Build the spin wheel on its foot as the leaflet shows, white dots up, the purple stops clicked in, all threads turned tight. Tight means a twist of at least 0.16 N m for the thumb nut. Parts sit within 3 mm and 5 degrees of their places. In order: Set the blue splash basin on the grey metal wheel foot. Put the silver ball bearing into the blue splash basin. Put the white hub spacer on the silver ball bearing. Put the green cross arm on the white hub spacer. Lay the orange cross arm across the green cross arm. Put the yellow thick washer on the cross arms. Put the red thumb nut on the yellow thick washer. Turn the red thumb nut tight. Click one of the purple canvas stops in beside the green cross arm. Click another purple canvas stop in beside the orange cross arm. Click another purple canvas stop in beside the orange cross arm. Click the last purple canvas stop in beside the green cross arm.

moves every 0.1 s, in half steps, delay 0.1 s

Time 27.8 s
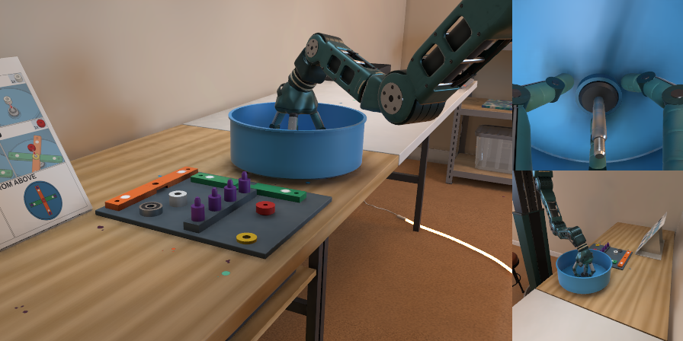C518 R523586543500600500574500433064t500459652i533519652m465520652e567541475

Rt500501500m496502501
Ri501501500
R500486500t500502500
R500460500m498501501
R496426498502500502500m502499500
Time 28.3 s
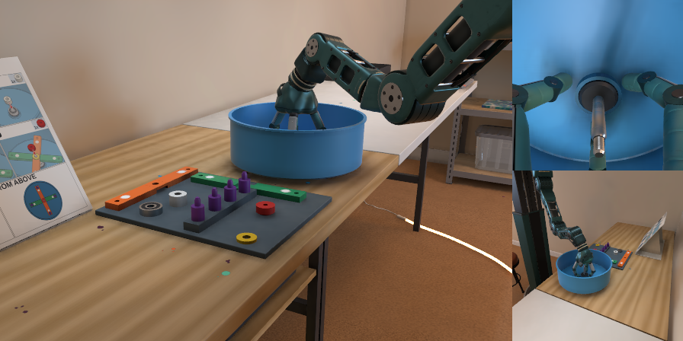C518 R523584543501600500574500433066t500460652i534520652m462522653e567541475

R494402492502498502500m504498500
R482396480506492504500m504498500
R467406459510486508500
R453428441514478512500
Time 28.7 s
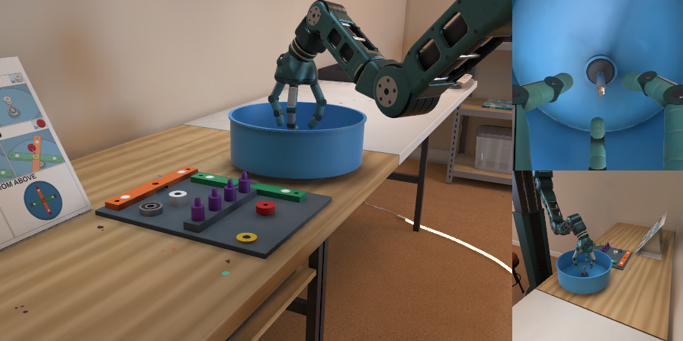C518 R521564540498600504577504436064t500460652i534520652m465520653e564539476

R444450429518474514500
R438468423520472516500
R436478419520470514500
R434484417518468512500
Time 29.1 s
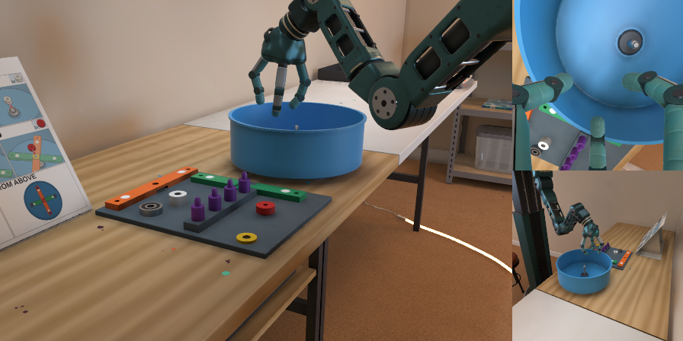C518 R508554526485598516586521453063t500460652i534520652m465520653e562545467

R430490414516468510500
R428498412512468506500
R426506412510466504500
R428514412506466500500
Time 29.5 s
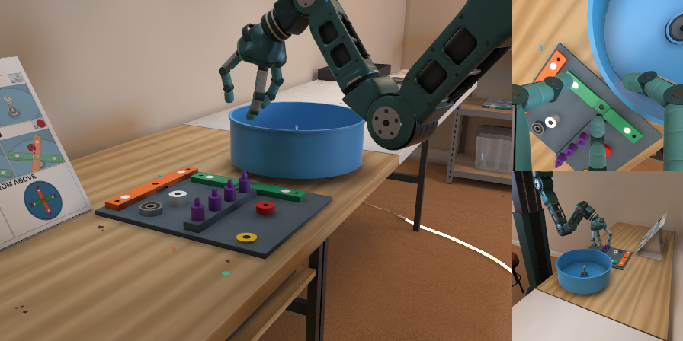C518 R493552508475594522593530478063t500460652i534520652m465520653e559549457

R428522414500468494500
R428530416496470488500
R428536418496470484500
R430540420494470480500
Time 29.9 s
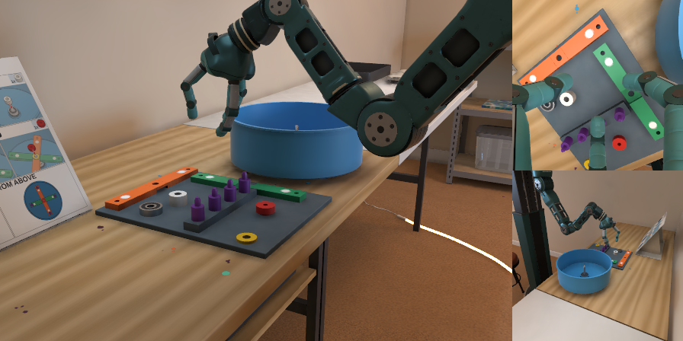C518 R478557490476596517597525500063t500460652i534520652m465520653e551547451

R432542423492470478500
R434544425489472476500
R436546427489472476500
R445540437488476480500
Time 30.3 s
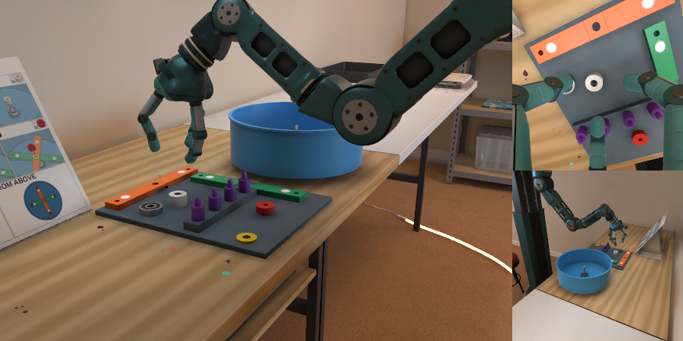C518 R464567473491599507598508520063t500460652i534520652m465520653e539539448

R457532451490482484500
R475518471494490490500
R490506490
hold
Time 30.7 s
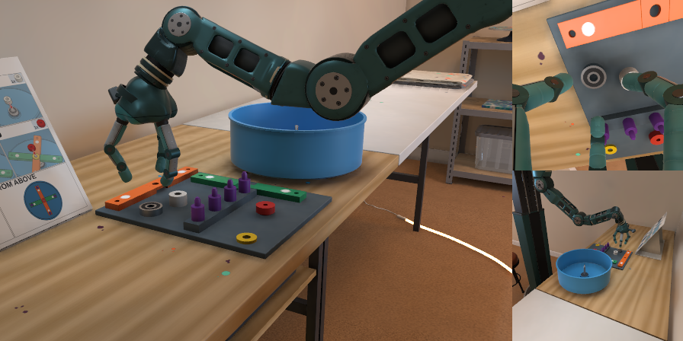C518 R456573464501600501595498531063t500460652i534520652m465520653e532532447

R500500502
hold
R500500500
R500510498t500505500i496498500m505497500
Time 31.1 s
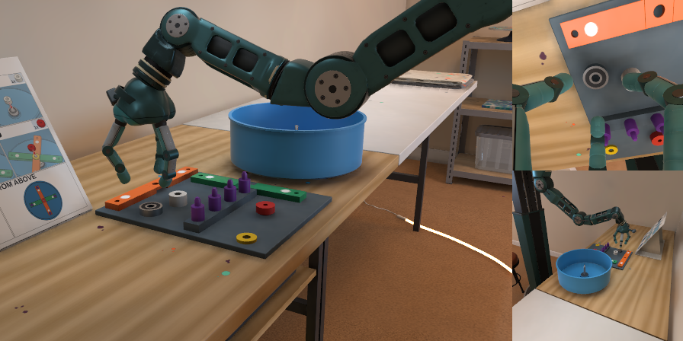C518 R456573464501600501595499531063t500460652i534520652m465520653e533532447

R500530496
R498546496i496498500
R498556498t500503500i497498500m504498499
R500552500t500506498i492495498m508495497
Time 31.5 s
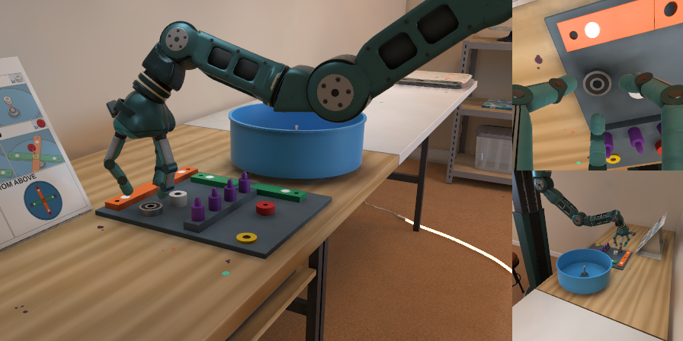C518 R456581463501600501595499530053t500465652i530518652m470517653e534534446

R502540500t500501500i499500500m500500499
R500522500t500499501m498501501
Rt500497501
R500502500
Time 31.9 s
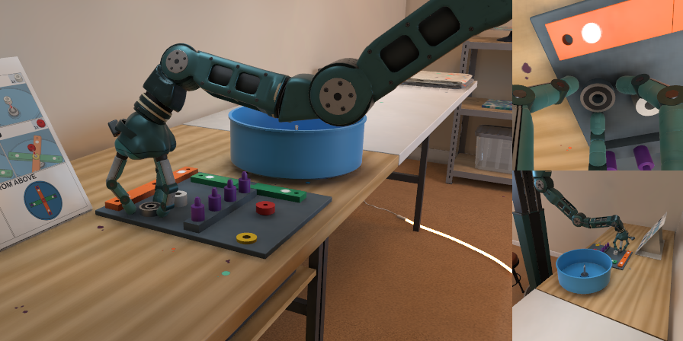C518 R456587463501600501595499530051t500466652i529517652m471517653e534534446

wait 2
Rt500505500i496498500m505497500
hold
Rt500505500
Rt500505500i496498500m505497499
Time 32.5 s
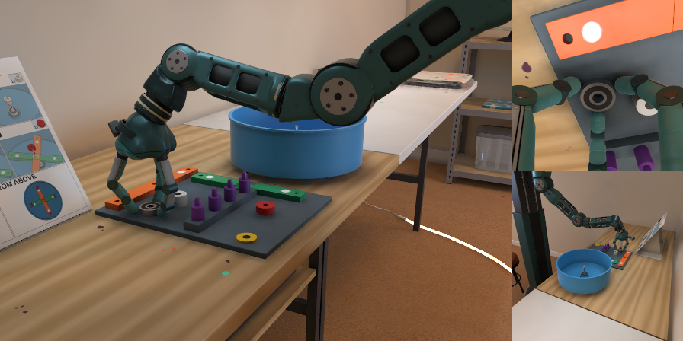C518 R456587463501600501595499530043t500471652i526515652m474515653e534535446

Rt500505500i496498500m505497500
Rt500505500
Rt500505500i496498500m504498500
Rt500499500i501500500m502499500
Rt500504498i494497498m507496497
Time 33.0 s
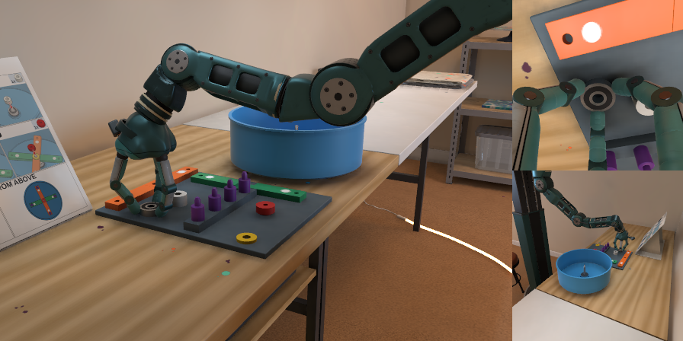C518 R456587463501600501595499530036t500475653i524514653m477513653e534534446

Rt500509496i489493495m513493494
Rt500513495i484491493m517490492
Rm515491493
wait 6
R506478508500502502500
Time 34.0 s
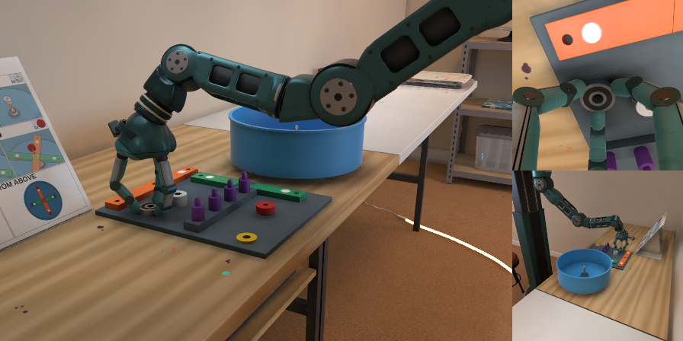C518 R456587463501600501595499530033t500476652i522513652m478512652e534535446

R514454516502506506500
R529436533508512514500
R545430547512518520500
R555426557511520524500
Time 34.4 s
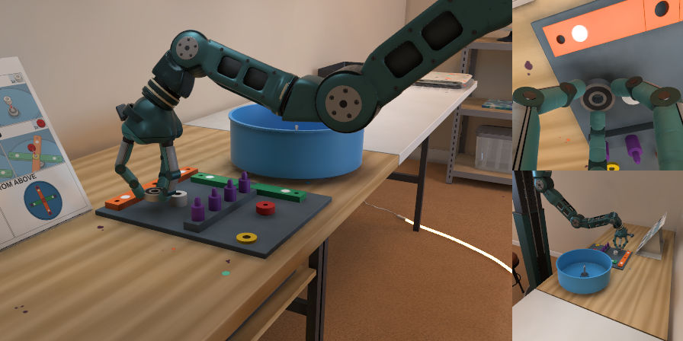C518 R460577468493600505597505525033t500476652i522513652m478512652e541541446

R555426561509522526500
R555430561509522524500
R555434563508524522500
R559440565506524520500
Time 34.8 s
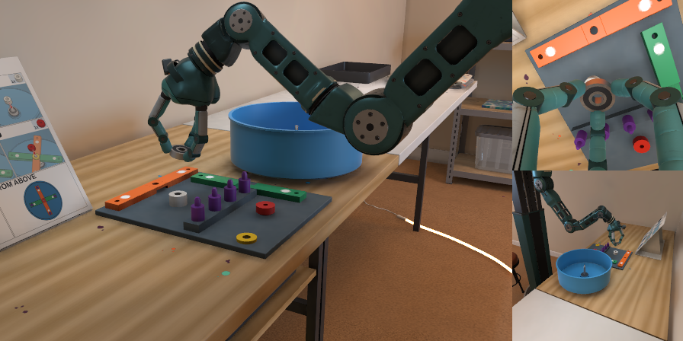C518 R471562481476596514597522510033t500476652i522513652m478512652e551548449

R560446571504526518500
R564458573502526512500
R566468577500528508500
R566484579496530502500
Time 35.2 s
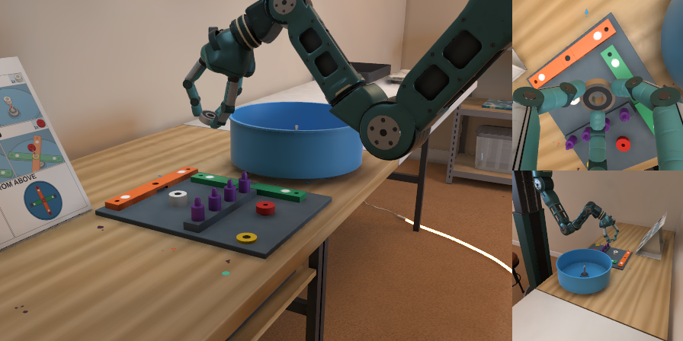C518 R484552496468592521594534493033t500476652i522513652m478512652e558549454

R566496581492530498500
R566508581488530494500
R566514581486530490500
R564518579484530488500
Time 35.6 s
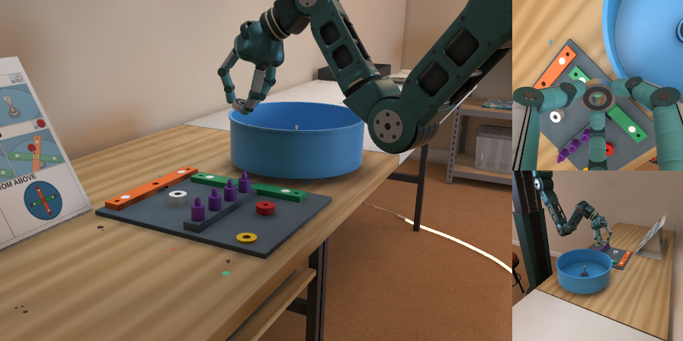C518 R498552513475594521590531470033t500476652i522513652m478512652e562548462

R564524577482530488500
R560528575482528488500
R558528573482526486500
R556528571482526484500
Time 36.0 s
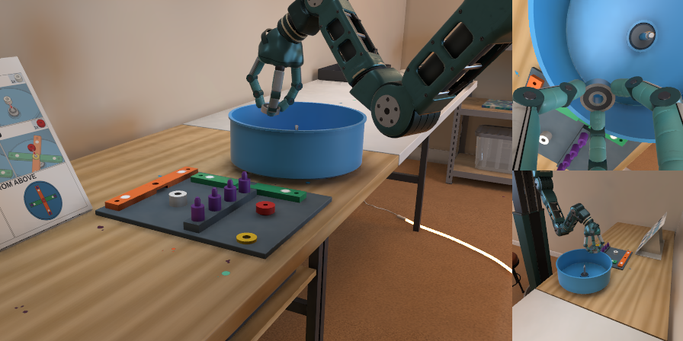C518 R512557529487598512584517449033t500476652i522513652m478512652e564543471

R553528567482526484500
R543524553486520486500i486491493
R529516537492514490500t500512495i486491493
R516508518i486491493
